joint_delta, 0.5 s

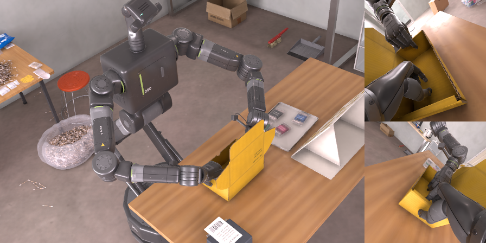R joints 67 38 -71 80 113 -64 -69, 492 -97 56, 0 19 -98, -10 98 19, 5, tips 17 29 124, 17 52 123, 6 46 58, -10 43 56, -22 42 51. L joints 69 31 -79 80 96 -55 -46, 503 52 18, 0 -1 -100, -9 100 -1, 9, tips 15 -30 125, 15 -63 126, 6 -44 74, -10 -40 66, -21 -39 60. Torso joints 267. Base. Camera 1311 -856 1381, -59 46 -66, 69 71 -11

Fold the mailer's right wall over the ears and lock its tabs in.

R535505467516488494537510t499496499i499514502m500498511r500499503l500499503 L496503499501501501498506t503507501i500500500m500500499r500500500l500500500 T498 B500500500
